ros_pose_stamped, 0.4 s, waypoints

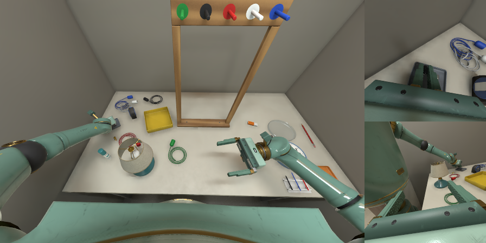R 288 -158 220, -16 98 -8, 99 16 -3, 110. L 576 504 42, 59 48 -65, 63 -78 0, 11. Base. Camera 114 2 671, 61 1 -80, 2 -100 0
right_pose: {position: {x: 0.2885, y: -0.1580, z: 0.2204}, orientation: {x: -0.483, y: -0.552, z: -0.432, w: 0.525}}
right_gripper: {position: 0.1100}
left_pose: {position: {x: 0.5756, y: 0.5041, z: 0.0420}, orientation: {x: -0.856, y: -0.301, z: -0.396, w: 0.139}}
left_gripper: {position: 0.0111}
base: {forward: 0.0000, left: 0.0000, turn_left: 0.000}

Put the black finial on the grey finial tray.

right_pose: {position: {x: 0.2878, y: -0.1575, z: 0.2201}, orientation: {x: -0.480, y: -0.552, z: -0.432, w: 0.527}}
left_pose: {position: {x: 0.5756, y: 0.5021, z: 0.0300}, orientation: {x: -0.857, y: -0.301, z: -0.396, w: 0.139}}
left_gripper: {position: 0.0071}
base: {forward: 0.0001, left: 0.0004, turn_left: 0.000}
